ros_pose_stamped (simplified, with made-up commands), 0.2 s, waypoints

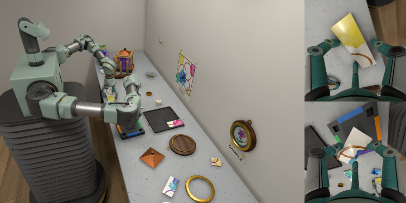R 464 -99 91, 0 0 -100, -68 73 0, 63, tips 0 -41 147, 34 20 147, -34 19 147. L 398 276 14, 1 0 -100, -100 -5 -1, 85, tips 0 50 146, 43 -25 146, -45 -25 146. Base. Camera 242 -999 876, 29 76 -59, 95 -32 6
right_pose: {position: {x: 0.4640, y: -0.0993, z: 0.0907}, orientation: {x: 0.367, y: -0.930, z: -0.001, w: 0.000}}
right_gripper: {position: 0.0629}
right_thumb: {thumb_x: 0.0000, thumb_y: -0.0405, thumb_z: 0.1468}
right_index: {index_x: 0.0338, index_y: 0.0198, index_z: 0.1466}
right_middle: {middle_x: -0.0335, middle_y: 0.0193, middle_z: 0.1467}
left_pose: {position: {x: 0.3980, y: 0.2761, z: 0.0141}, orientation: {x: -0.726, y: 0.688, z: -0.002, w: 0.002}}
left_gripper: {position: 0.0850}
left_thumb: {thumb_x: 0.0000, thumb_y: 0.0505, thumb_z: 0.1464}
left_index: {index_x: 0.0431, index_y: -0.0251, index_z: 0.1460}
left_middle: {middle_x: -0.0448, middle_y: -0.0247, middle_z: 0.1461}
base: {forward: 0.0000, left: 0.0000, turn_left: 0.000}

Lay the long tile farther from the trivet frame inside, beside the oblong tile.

right_pose: {position: {x: 0.4649, y: -0.0987, z: 0.0902}, orientation: {x: 0.359, y: -0.933, z: -0.002, w: 0.002}}
right_gripper: {position: 0.0483}
right_thumb: {thumb_x: 0.0000, thumb_y: -0.0324, thumb_z: 0.1456}
right_index: {index_x: 0.0308, index_y: 0.0144, index_z: 0.1449}
right_middle: {middle_x: -0.0315, middle_y: 0.0143, middle_z: 0.1456}
left_pose: {position: {x: 0.3980, y: 0.2767, z: 0.0110}, orientation: {x: -0.730, y: 0.683, z: -0.001, w: -0.001}}
left_gripper: {position: 0.0663}
left_thumb: {thumb_x: 0.0000, thumb_y: 0.0385, thumb_z: 0.1464}
left_index: {index_x: 0.0331, index_y: -0.0191, index_z: 0.1460}
left_middle: {middle_x: -0.0338, middle_y: -0.0197, middle_z: 0.1461}
base: {forward: -0.0001, left: -0.0001, turn_left: 0.001}
